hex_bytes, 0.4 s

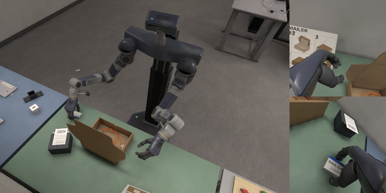R -432 1154 780, 0 100 0, -29 0 -96, 62, tips 15 8 124, 23 86 125, 6 86 125, -10 40 66, -21 39 60. L 33 914 410, -76 64 7, 10 0 100, 27, tips 15 -26 124, 24 -68 125, 6 -68 125, -10 -40 66, -22 -39 59. Base. Camera 1174, 5 76 65, 100 -7 0

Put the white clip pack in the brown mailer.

7FF7FE8378008008006F37FE83E8008017C48008017C77FD8008008008008008007FD7FE7FD800800800B6A800800800800800800800800800800800800800800800800800800
